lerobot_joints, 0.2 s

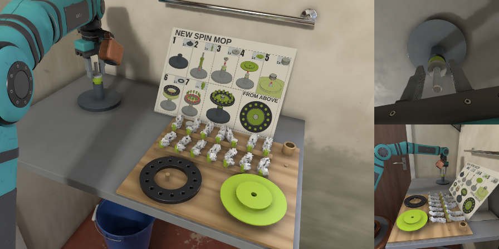R joints -17 24 71 0 85 125, 862 238 115, 0 0 -100, 95 -32 0, 42. Camera 53 -305 545, 80 20 -56, 28 -96 7
{"j1.pos": -16.5, "j2.pos": 23.7, "j3.pos": 71.2, "j4.pos": 0.2, "j5.pos": 84.6, "j6.pos": 125.2, "grip.pos": 38}

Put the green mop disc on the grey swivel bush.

{"j1.pos": -16.4, "j2.pos": 23.7, "j3.pos": 66.9, "j4.pos": 0.2, "j5.pos": 88.9, "j6.pos": 125.1, "grip.pos": 38}
